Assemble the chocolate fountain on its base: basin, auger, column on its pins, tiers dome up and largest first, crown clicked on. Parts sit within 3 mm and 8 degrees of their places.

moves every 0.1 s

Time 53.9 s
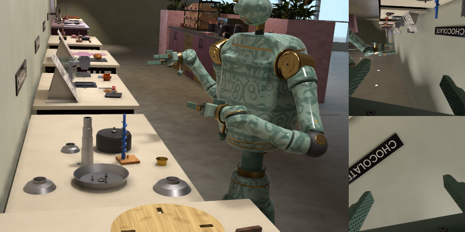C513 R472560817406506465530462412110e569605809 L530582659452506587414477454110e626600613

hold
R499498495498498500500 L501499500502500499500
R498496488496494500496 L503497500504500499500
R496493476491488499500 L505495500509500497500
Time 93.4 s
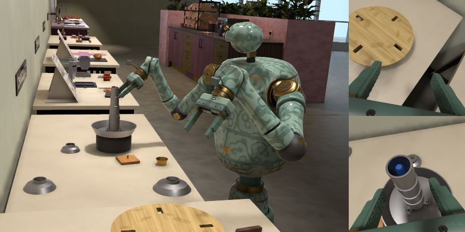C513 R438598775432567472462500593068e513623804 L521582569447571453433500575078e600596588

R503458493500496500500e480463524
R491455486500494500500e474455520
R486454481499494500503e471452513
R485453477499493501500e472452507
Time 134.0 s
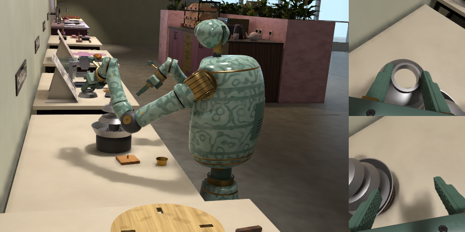C513 R460603811430570513518500598083e533603854 L403590765444562555570500572043e462610693

L527457510500495500500
L531461511500495500500
L537467512500494500500
L541476513500494500500
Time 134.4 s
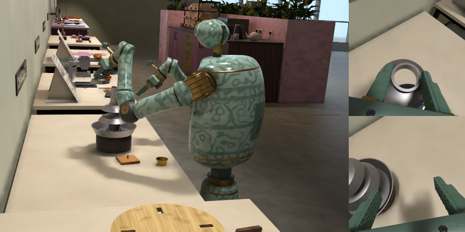C513 R460603811430570513518500598083e533604854 L417574770439561550563500578043e459602702

L540489514500495500500e505496524
L537501513500496500500e504500513
L527514510e501503498
L516521505500499499500e502509493
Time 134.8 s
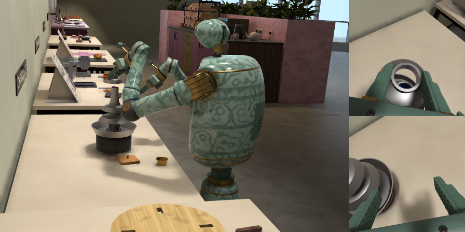C513 R460603811430570513518500598083e533603854 L430577774436561546559500581043e460602707

L508521502
L504515501
L501507500
hold
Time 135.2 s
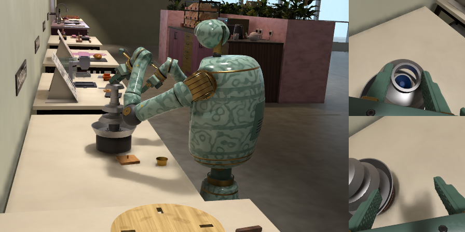C513 R460603811430570513518500598083e533604854 L432582775436561547559500581043e462606705

hold
L501500500
L501501499
L501503498
L501504498
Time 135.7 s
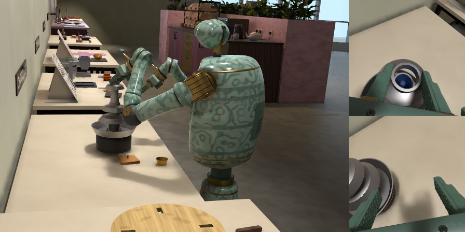C513 R460603811430570513518500598083e533604854 L432583774436561546559500581043e462607704

L501504499499500500500
L501505499
L501505500
L501504500
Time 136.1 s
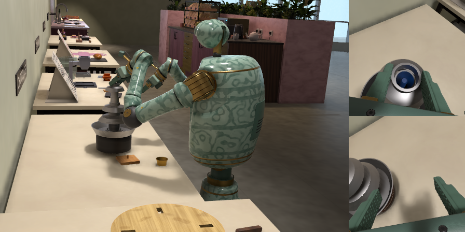C513 R460603811430570513518500598083e533604854 L432585774436562546559500581043e462608703

L500504499
L500505499
L501504500
L501504500
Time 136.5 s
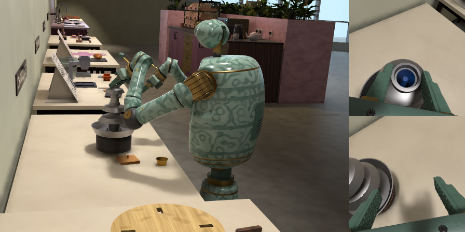C513 R460603811430570513518500598083e533604854 L432588774436562546559500581043e463609702

L501504500
L501505499
L500505499
L500504500
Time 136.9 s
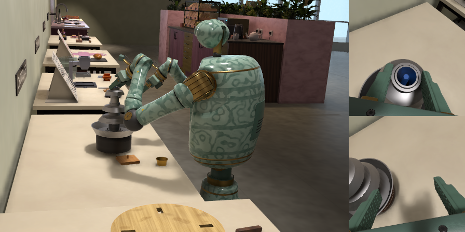C513 R460603811430570513518500598083e533604854 L432590774436562546559500581043e464611701

L501504500
L501505500
L501504499
L500504499
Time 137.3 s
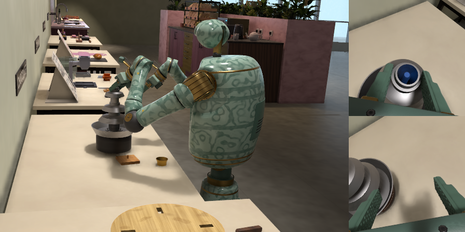C513 R460603811430570513518500598083e533604854 L432592774436562546559500581043e464612700

L500505500
L501505500
L501504499
L501504500
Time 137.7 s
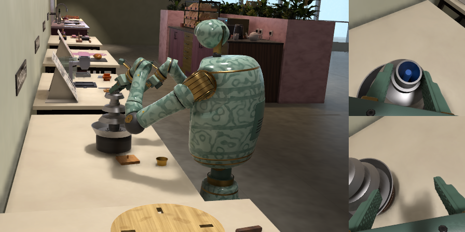C513 R460603811430570513518500598083e533604854 L432594774436562546559500581043e465613699

L501504500
L500504499
L500504499
L501504500
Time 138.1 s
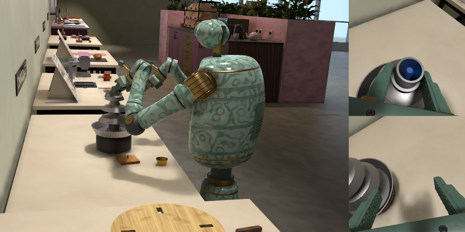C513 R460603811430570513518500598083e533604854 L432596774436562546559500581043e465614698

L501503500
hold
hold
R502502496500498500500 L500500499500500500527
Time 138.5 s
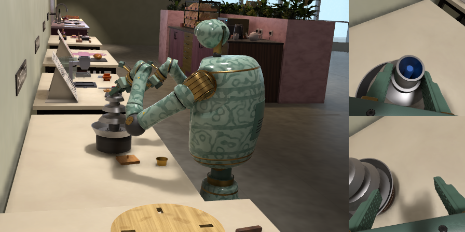C513 R460603811430570513518500598083e533604854 L432597774436562546559500581043e466615697

R503504492500495500500 L500499499
R505507486500491500500
R507511480500487500500 L502498500
R509515475501484500500 L505495497
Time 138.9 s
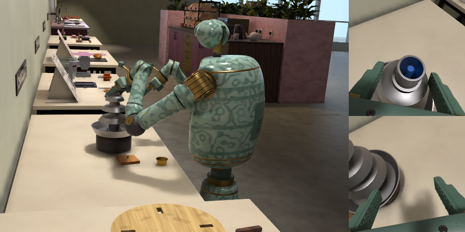C513 R462607805429571503505500600083e535607853 L432597774436562546559500581070e466615697

R510516472501483500500 L508491494
R511516471500482500500 L514485489
R511516471500482500500 L518480484
R512516472500482500500 L512481481500499500500e492489496
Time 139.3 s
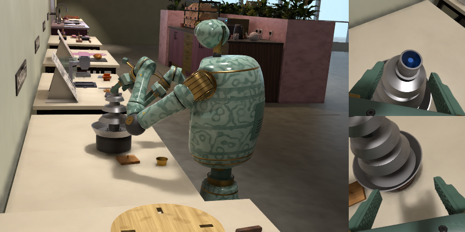C513 R466614793431571485478499598083e539613851 L437591769436562546559500581070e466614699

R512517471500482500500 L503485478499498499500e484480481
R511517471500482500500 L493493470499496498500e479474462
R511517471500482499500 L486500462499495497500e483475448
R512517471500482499500 L483512458498494497500e496492449
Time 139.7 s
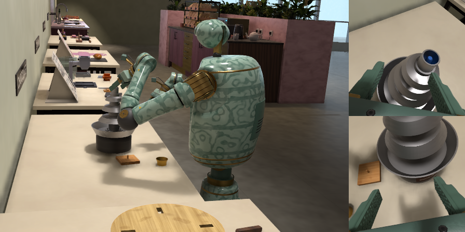C513 R471622780438571467452499588083e543619848 L435588757435563542554500584070e458605684

R512516472500482500500 L483523458498494497500e511512458
R513517473500482500500 L485533462498494497500
R513516473500482500500 L486537466498494497500
R513516472500482500500 L488541469498494498500
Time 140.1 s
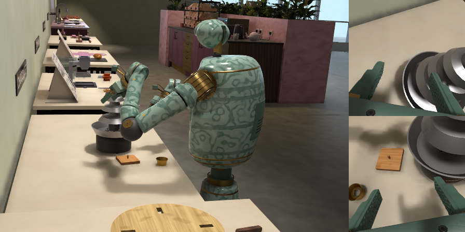C513 R476630768450572452430499572083e544622845 L428601740435568535547499588070e466612667

R512516473500482500500 L490542472498494498500
R513517473500482500500e497508488 L491539476499495498500
R513517473500482500500e496508487 L493535481499496498500
R513517474501482499500e495506487 L495525486499497499500
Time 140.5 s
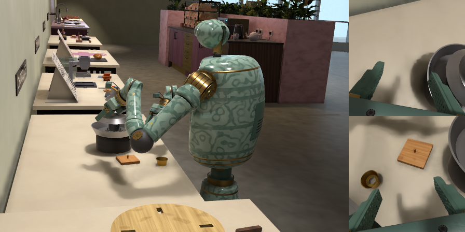C513 R482637756465572440413499550083e543626840 L424618729435570529540500592070e476619655

R513516474501482499500 L498515492
R513516474500482500500 L500507497500499500500
R513517474500482500500 L500502499
R514517474500482500500
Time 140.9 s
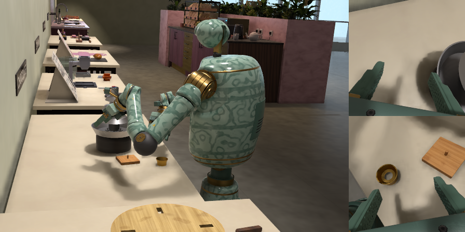C513 R487645744483573433403499524083e540628834 L423622727434570527538500592070e479620652

R513516475500482500500
R512515477500484500500
R511513480501486500500
R508509486501490500500
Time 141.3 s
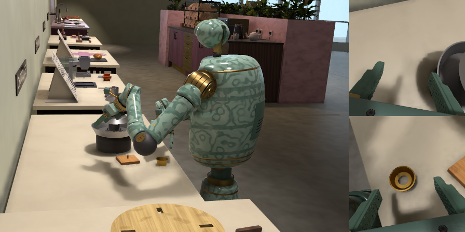C513 R492652734501573432400500499083e535629827 L423622727434570527538500592070e479620652

R505505492500494500500
R503502496
R501500499500499500500
hold
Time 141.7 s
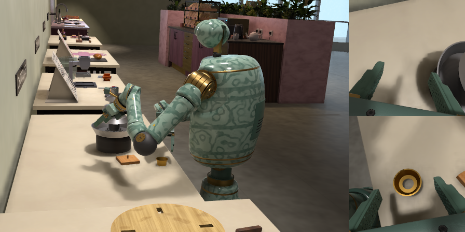C513 R494653732505573432400500493083e534629825 L423622727434570527538500592070e479620652

hold
R501503498
R501507495
R501511491
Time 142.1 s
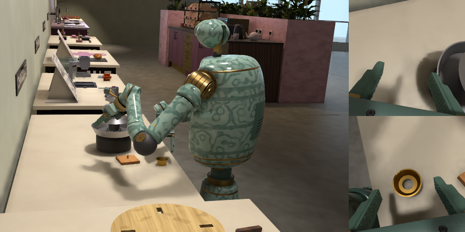C513 R494655731505573432400500493083e534630824 L423622727434570527538500592070e479620652

R502514489e505509487
R502515488
R501513488
R501510490
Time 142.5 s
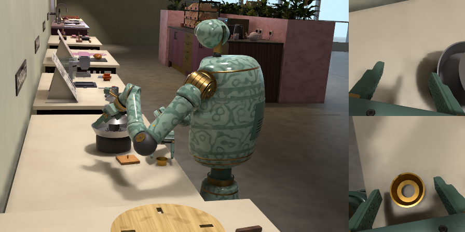C513 R494661725505573432400500493083e536633819 L423622727434570527538500592070e479620653

R501508493
R501504496
hold
hold
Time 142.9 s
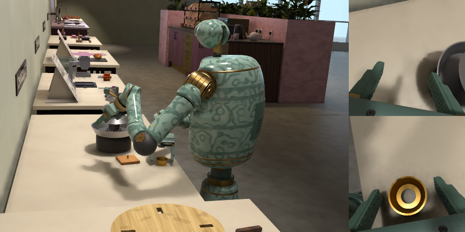C513 R495663723505573432400500493083e536634817 L423622727434570527538500592070e479620653

R500499500500500500460
R500499500500500500460
R500499500500500500468
hold
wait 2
